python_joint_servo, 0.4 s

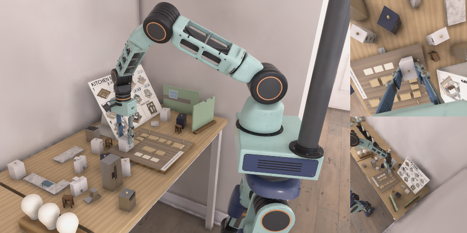R joints -3 58 -34 89 41 46 64, 552 -183 70, 0 0 -100, 93 -36 0, 39. Torso joints 453. Base. Camera 185 849 662, 13 -90 -41, -99 -15 1
arm.servo_j([-0.058, 1.015, -0.588, 1.546, 0.713, 0.802, 1.114])
arm.gripper.move(0.039)
torso.move(0.453)
base.move(0.000, 0.000, 0.000)

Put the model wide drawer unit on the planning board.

arm.servo_j([-0.057, 1.017, -0.586, 1.547, 0.715, 0.798, 1.113])
arm.gripper.move(0.056)
